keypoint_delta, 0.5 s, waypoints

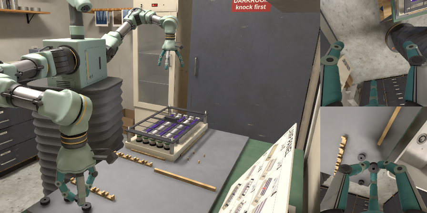R -200 420 541, 0 100 0, -54 0 -84, 20, tips 0 -18 146, 15 9 146, -15 9 146. L 59 218 1496, 0 100 0, -23 0 -97, 142, tips 0 82 147, 71 -41 147, -71 -41 147. Base. Camera 1359, 1 30 95, 100 -2 0

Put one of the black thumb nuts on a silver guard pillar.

R524447626494499486504499516t500512494i484490491m515491491 L500500501 B500500500
